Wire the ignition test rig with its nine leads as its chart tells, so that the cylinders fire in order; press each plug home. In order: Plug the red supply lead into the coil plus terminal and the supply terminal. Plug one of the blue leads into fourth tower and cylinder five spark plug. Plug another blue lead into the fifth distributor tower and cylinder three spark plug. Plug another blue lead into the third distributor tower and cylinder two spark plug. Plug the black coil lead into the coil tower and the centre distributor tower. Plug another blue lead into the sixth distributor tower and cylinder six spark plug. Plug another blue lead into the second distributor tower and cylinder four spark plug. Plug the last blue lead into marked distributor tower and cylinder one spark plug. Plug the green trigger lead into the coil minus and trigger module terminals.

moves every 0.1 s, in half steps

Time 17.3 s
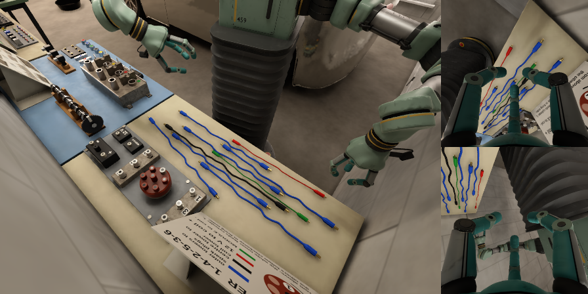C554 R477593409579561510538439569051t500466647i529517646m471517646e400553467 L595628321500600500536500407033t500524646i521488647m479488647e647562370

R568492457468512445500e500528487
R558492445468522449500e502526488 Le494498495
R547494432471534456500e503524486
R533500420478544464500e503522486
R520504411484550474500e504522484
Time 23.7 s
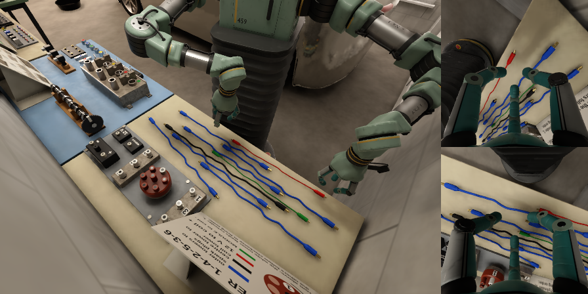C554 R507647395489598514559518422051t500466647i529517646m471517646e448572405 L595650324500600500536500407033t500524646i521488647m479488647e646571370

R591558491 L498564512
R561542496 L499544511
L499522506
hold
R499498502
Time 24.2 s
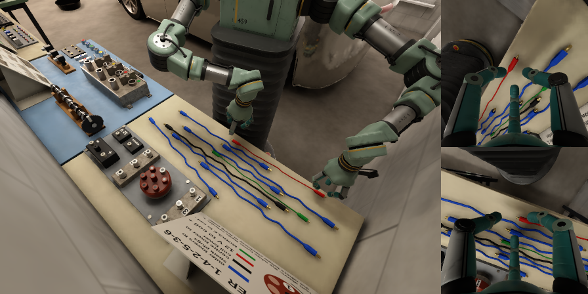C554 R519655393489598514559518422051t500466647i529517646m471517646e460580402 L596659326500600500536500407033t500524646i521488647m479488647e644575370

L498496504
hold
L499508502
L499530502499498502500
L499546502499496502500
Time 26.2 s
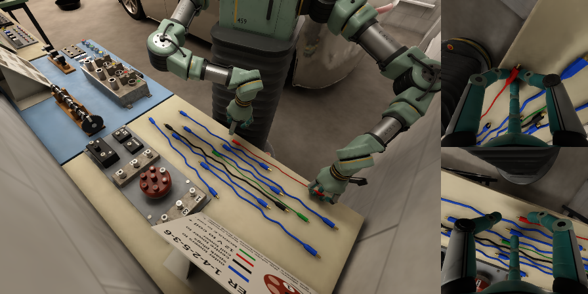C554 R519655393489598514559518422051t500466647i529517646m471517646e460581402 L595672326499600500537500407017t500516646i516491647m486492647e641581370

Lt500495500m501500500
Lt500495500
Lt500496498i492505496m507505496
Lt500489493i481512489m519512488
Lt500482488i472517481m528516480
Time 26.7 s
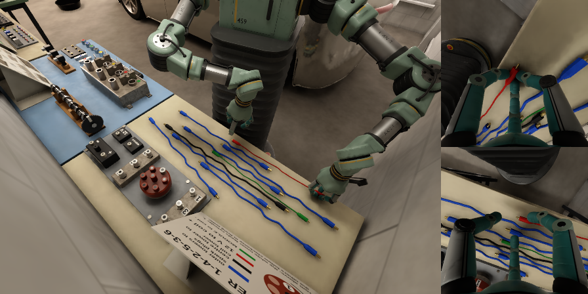C554 R519655393489598514559518422051t500466647i529517646m471517646e460581402 L595672325499600500537500407010t500511646i515491646m491497645e641581370

Lt500481488i471518480m525511482
Li472518479m521506486
Lm521505487
Li473518481m521504487
Li474518481
hold
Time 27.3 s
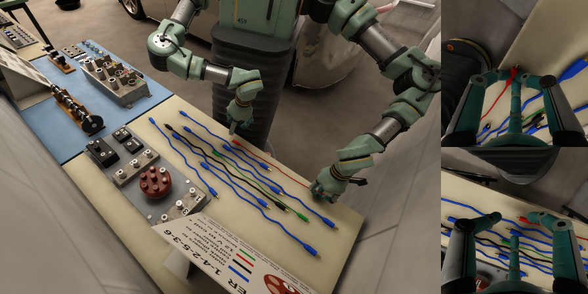C554 R519655393489598514559518422051t500466647i529517646m471517646e460581402 L595672326499600500537500407006t500510645i514491645m494500643e641581370

Li474519480m522503487
L497492505
L487458511502502501500i474520480m522501487
L475416518504504505500
L457386525507508508500
L443378531510512512500i473516481m522510483
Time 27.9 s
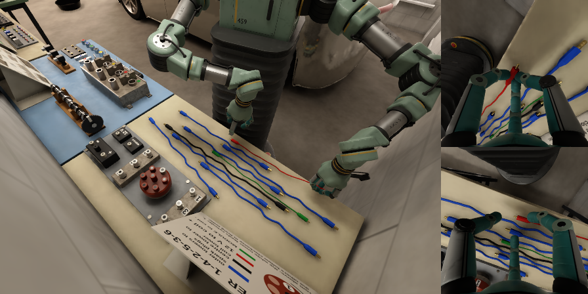C554 R519655393489598514559518422051t500466647i529517646m471517646e460581402 L592662328497600501535502406005t500509644i514491646m494500643e643577370

L431382536515516515500
L423386539516518517500e487462482
L418388540518518518500e480462478
L416388540518518518500e475464475
L416388540518520518500e467464472
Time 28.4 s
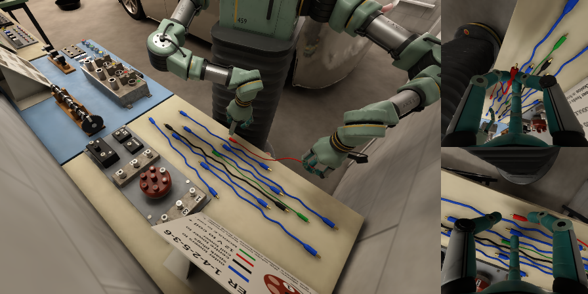C554 R519655393489598514559518422051t500466647i529517646m471517646e460580402 L576638335486598513523516404005t500509644i512491645m493501643e642568367

L418390540518520518500
L417390542517520520500
L417390542517518520500
L418390540518518518500
L418390540519518519500
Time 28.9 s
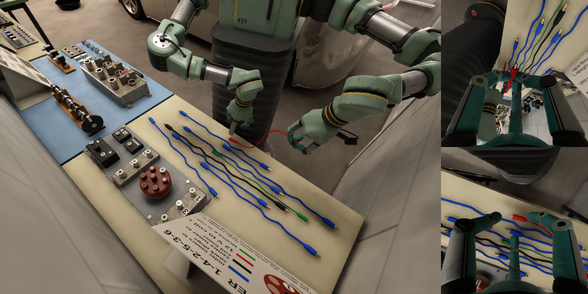C554 R519655393489598514559518422051t500466647i529517646m471517646e460580402 L558616344476593527506529405005t500509644i511491645m493501643e635561361

R496502500 L416390540519520519500
R492506498501502498500 L421396538518518518500
R490510497 L444424529511514513500
R490510497
R494508499 L489484508
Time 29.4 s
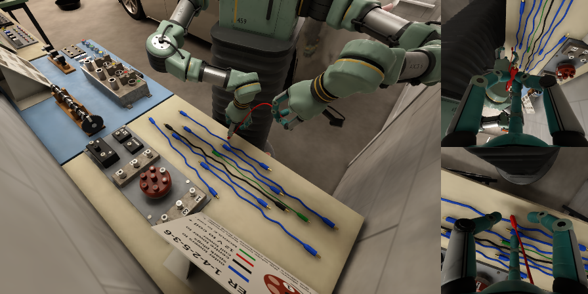C554 R518657392490598515559518421051t500466647i529517646m471517646e459582403 L544597350470587539492539408005t500509644i511491645m493501643e626555357

L498496504
hold
hold
hold
hold
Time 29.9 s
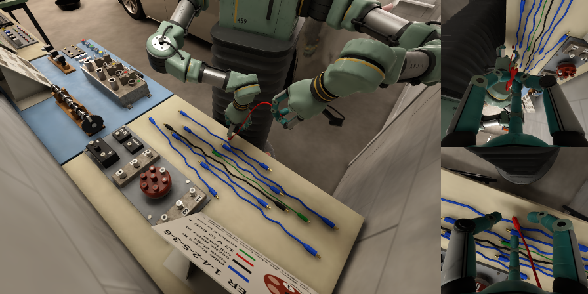C554 R518657392490598515559518421051t500466647i529517646m471517646e458582403 L544597350470587540492539408005t500509644i511491645m493501643e625555356

hold
hold
L497498505
hold
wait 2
R487506502490502493500
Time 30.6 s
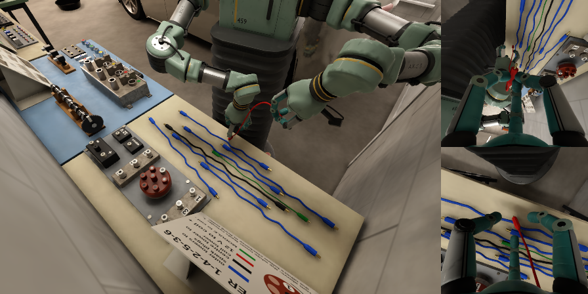C554 R518657392490598515559518421051t500466647i529517646m471517646e458582403 L544597351470587540492539408005t500509644i511491645m493501643e625555356

R476516503482504486500
R472524501479506484500
R479528498482504486500t500503500i497498501m503498501 L498496504
R491528491487502491500t500505499i495497499m505497499
R502528488492502494500t500503500i498499500m502499500
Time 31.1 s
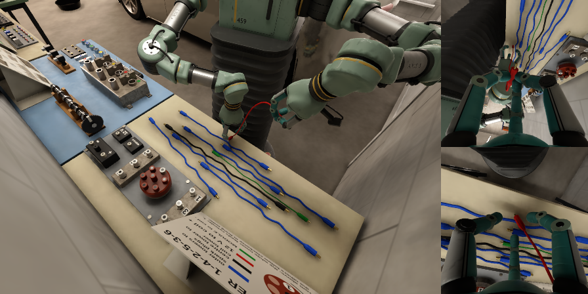C554 R514662391499600503558503418046t500469647i527516647m473516647e449589410 L544597351470587540492539408005t500509644i511491645m493501643e625555356

R509524482t500506499i493496498m507496498
R511520483t500500501i500500501m500500501
R510512489498500499500
Rt500497500
hold
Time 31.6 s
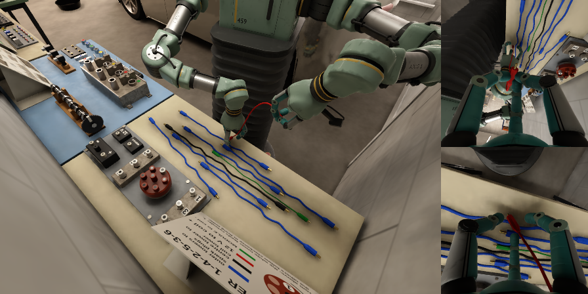C554 R516667387501600502557501418042t500470647i525515647m475515647e451593410 L544597350470587540492539408005t500509644i511491645m493501643e625555356

R499498502
Rt500504500i496497500m504497500
Ri495497500m505497500
Rt500504500
Rt500505500i495497499m505497499
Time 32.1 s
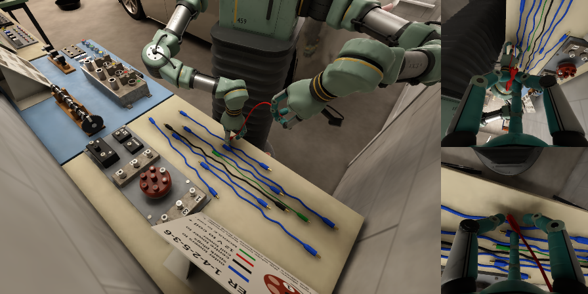C554 R516667387501600501557501418034t500474646i521512647m479512647e451593410 L544597351470587540492539408005t500509644i511491645m493501643e625555356

Ri495497499m505497499
Rt500504500i495497500m505497500
Rt500505500i496498500m504498500
Ri496498500m504498500
Rt500505500i496498500m504498500
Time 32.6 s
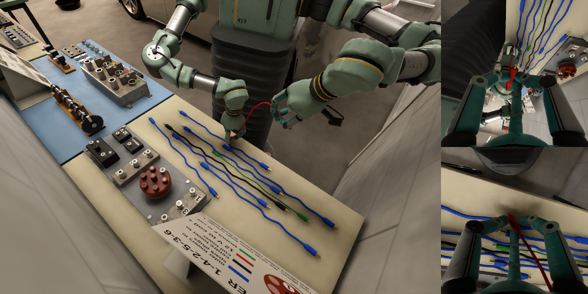C554 R516667387501600501557501418020t500481646i515509647m485509647e451593410 L544597351470587540492539408005t500509644i511491645m493501643e625555356

Rt500505500i496498500m504498500
Rt500505500i496498500m504498500
Rt500505500i496497500m504497500
Rt500501499i499499499m501499499
Rt500507496i490494494m510494494
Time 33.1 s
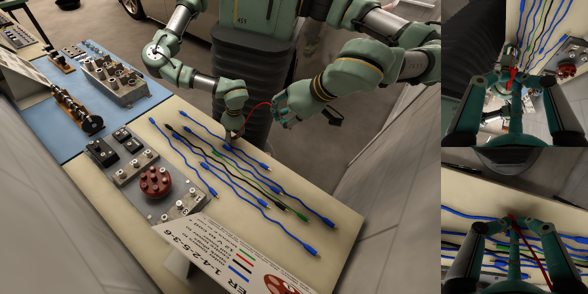C554 R516667387501600501557501418012t500486647i512507647m488507647e451593410 L544597351470587540492539408005t500509644i511491645m493501643e625555356

Rt500514492i481489487m518489487
Rt500519489i477487483m523487483
Rt500518490i478488484m522488484
Rt500517491
Rm522489486
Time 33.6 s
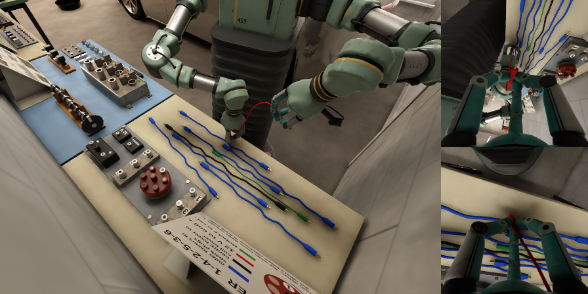C554 R516667387501600501557501418007t500488645i510506645m490505645e451593410 L544597351470587540492539408005t500509644i511491645m493501643e625555356

hold
hold
R482464484500498500500 L482532486500494500500
R464432465502494501500e475452491 L464568470500488500500
R446408447503488504500 L448598457498482499500
R439406441504484505500 L444606452497480501500
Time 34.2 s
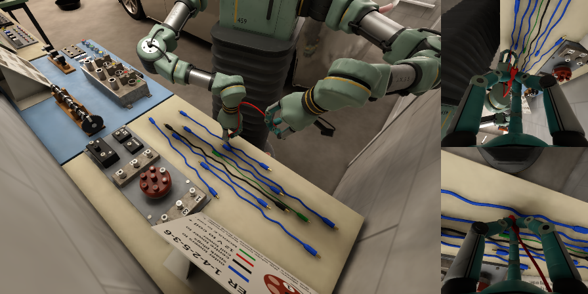C554 R512658383500600502560502420007t500488645i510506645m490505645e448587409 L539606346468587538497539408005t500509644i511491645m493501643e621561355

R435408434504480505500m522490485 L444606452497480501500e447556486
R434410432506478505500 L445606451497480501500e443556488
R434414432505476507500 L446606452496482500500
R432414431507474508500 L446606452496482500500
R431414430505474507500 L445606453496480500500
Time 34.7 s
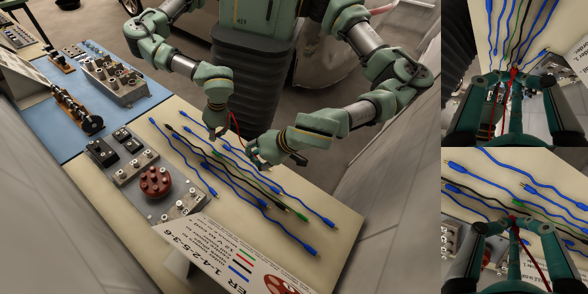C554 R498640368495600505572508431007t500488645i510506645m490505645e445571407 L528629335463587533509538408005t500509644i511491645m493501643e610573353

R431414430505474507500 L444606452497480501500
R431416430504474509500 L444606452497480501500
R432416431506474510500 L444604452497480501500
R432416431506474510500 L449600455496482500500i476517482
R432414431505474507500 L453594460496484500500
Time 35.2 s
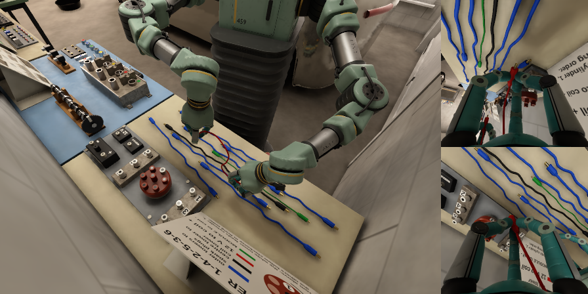C554 R483623352488599508583515446007t500488645i510506645m490505645e448559404 L516652324459587527521538410005t500509644i511491645m493502643e594586354

R432414431505476507500 L465584468496486500500
R437418435505476507500 L473572479
R454442458m523491485 L483558489497492501500
R476468481 L491546495t500487492i481514487m518506488
R492488498499496502500 L497528501t500495498i493505497m507502497
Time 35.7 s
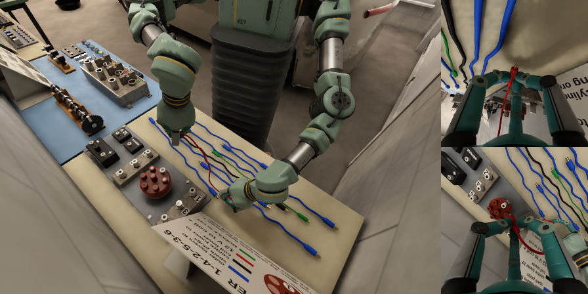C554 R472609340483598510589520459007t500488645i510506645m490505645e455552401 L510668319457587523527537411005t500509644i511491645m493502643e580594357

Lt500501500i501500500m499500500
Lt500502500i502499500m498499500
Lt500503499i502499499m497498499
Lt500503500i503498500m496498500
Lt500508501i508497501m491492502
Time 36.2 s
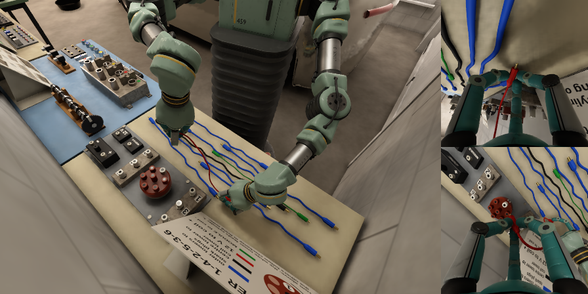C554 R471609340482598510589520460007t500488645i510506645m490505645e455552401 L510670319457587522528537411012t500514645i514489645m490500643e579595358

Lt500508501i507498501m491491503
Lt500506501i503500501m493492503
L500496504t500503501m496495502
Lt500502501i499501500m498497501
Li500501500
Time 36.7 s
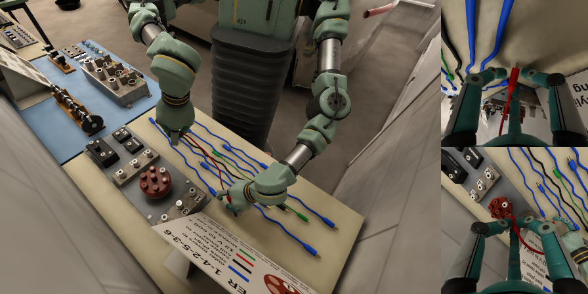C554 R471609340482598510589520459007t500488645i510506645m490505645e455552401 L510670319457587522528537411028t500522647i520488647m481490647e579595358

L501492503t500504500i503499500m496497500
L506478501498498499500t500506500i505498500m494496500
L514462498497496496500t500503500i503499500m497498500e515476488
R497492505 L517456498497490492500t500508500i508496500m493495500e524468485
R495488506 L515458501496484487500
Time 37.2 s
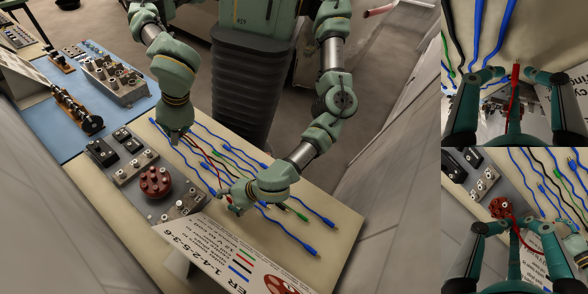C554 R471609340482598510589520459007t500488645i510506645m490505645e455552401 L512666318458588521530535411040t500528647i524486647m476486647e583592356

R492486507 L512466504494476481500i505497500m495497500
R489484508 L508474506492472476500
R490484511 L504480509492468471500
R491484509 L503484508493464469500
R494490508 L502486510492462469500
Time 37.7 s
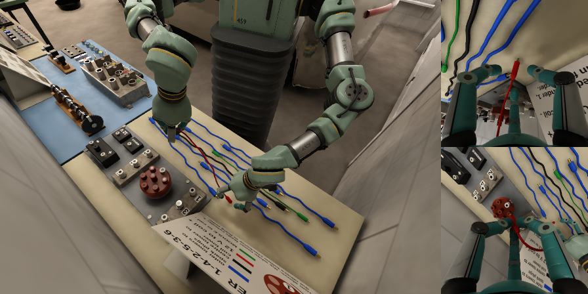C554 R470606341482598509589520459007t500488645i510506645m490505645e453550401 L514661318471595509553524419051t500534647i529483647m471483647e587585353

L502486510492462469500
L502486510492462469500
R500496504 L503486508493462467500
L500486509493462467500
L501486507491462466500
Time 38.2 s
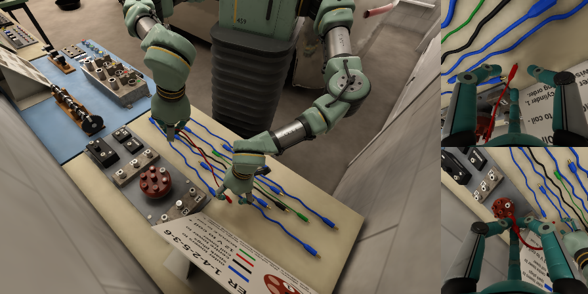C554 R469606341482598510589520459007t500488645i510506645m490505645e453550402 L515659319493600498577505436051t500534647i529483647m471483647e579578352

L500488509490462468500
L501488507491466470500
Rt500516490m523492485 L501490507493476478500
hold
L503496504
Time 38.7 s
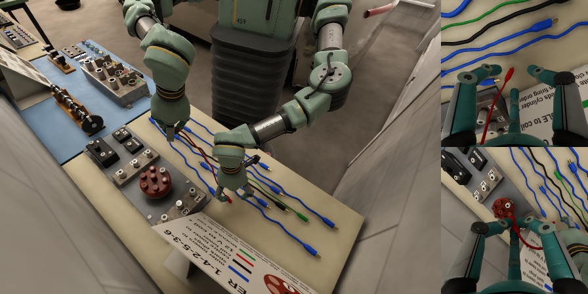C554 R469606341482598509589520459007t500488645i510506646m491506645e453550402 L516657320512599493588486454051t500534647i529483647m471483647e569574353

L503496504500498500500
hold
hold
Rt500515491i477489485m522490485
hold
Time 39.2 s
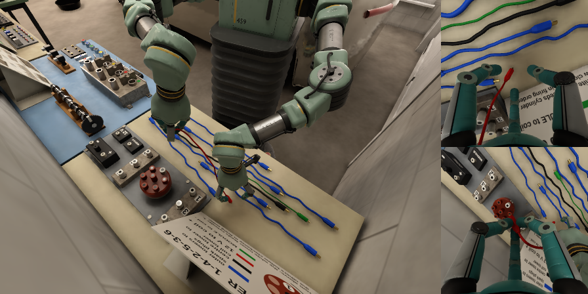C554 R469606341482598509589520459007t500489645i511506646m491507645e453550402 L516657320512599493588486455051t500534647i529483647m471483647e569574353

hold
R500496504
L503498504
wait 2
Ri476489484
L501496503
hold
L497504501502500501500
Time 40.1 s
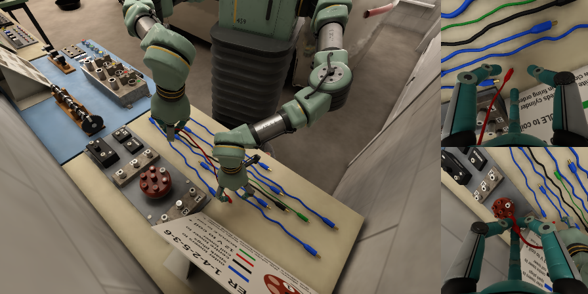C554 R469606341482598509589520459007t500489645i511506646m491507645e453550402 L516657320512599493588486455051t500534647i529483647m471483647e569574353

L493522496503502506500
L487536495504502509500t500498499i497502499m503502499
L483540498504502509500t500491498i489506497m511506497
L478532502t500497499i496502499m504502499
L480528508t500491497i489506496m511506496
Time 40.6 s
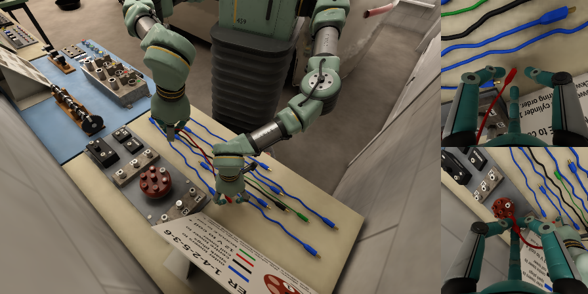C554 R469606341482598510589520459007t500489645i511506646m491507645e453550402 L513665319507600496588492453038t500528645i523487645m477487645e566580355

L483520511t500502502i503498502m497498502
Lt500503502
hold
R502496505t501515492i476490484m522489485
L501496503
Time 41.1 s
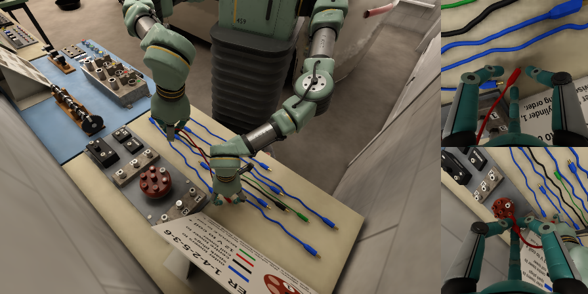C554 R469606341482598509589520459007t500488645i510506646m491506645e453550402 L511667320507600496588492453043t500530647i525485647m475485647e563582356

Lt500495500i495503500m505503500
hold
Lt500494500i495503500
Lt500495500i495503500m505503500
Lt500495500i495503500m505503500
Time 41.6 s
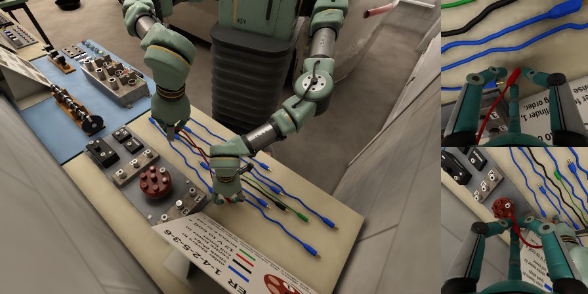C554 R469606341482598509589520459007t500488645i510506646m491506645e453550402 L511667319507600496588492453028t500522647i519489647m481489647e563582356

Lt500495500i495503500m505503500
Lt500495500i495503500m505503500
Lt500495500i495503500m505503500
Lt500495500i495503500m505503500
Lt500495500i495503500m505503500
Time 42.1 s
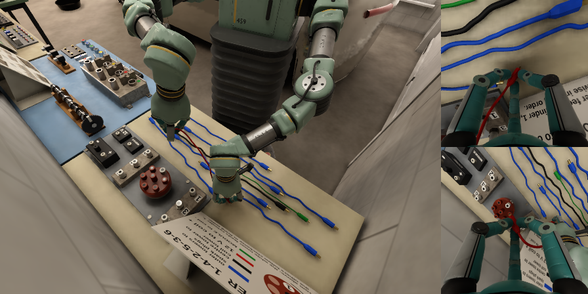C554 R469606341482598509589520459007t500488645i510506646m491506645e453550402 L511667319507600496588492453014t500515647i513493648m487493648e563582356

Lt500495500i499500499m501501499
Lt500495500
Ri475490484
Lt500494496i488507494m512507494
Lt500488492i479513488m521512488
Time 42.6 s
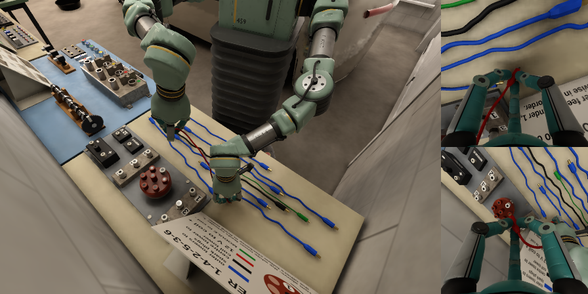C554 R469606341482598509589520459007t500489645i510506646m491506645e453550402 L511667319507600496588492453009t500510646i512494647m488494646e563582356

Lt500483489i473516482m527515482
Li474513483m526512483
hold
Lm526509484
Li476513483
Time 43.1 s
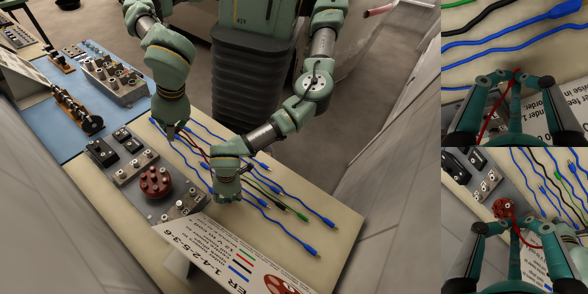C554 R469606341482598509589520459007t500489645i510506646m491506645e453550402 L511667319507600496588492453006t500509645i510495646m488497646e563582356

Lm527508484
hold
L501492503
L501464503e498478495
L501432503e505456487
